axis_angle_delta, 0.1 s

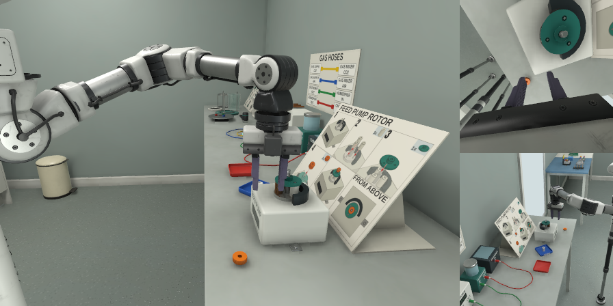R 495 -433 145, 0 1 -100, 44 -90 -1, 42. Camera 4 -609 382, 83 46 -31, 48 -88 1

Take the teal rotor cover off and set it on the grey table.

position: 4.5 -1.1 2.0; rotation: 0.00 0.01 -1.00 7.9; gripper: 3.9
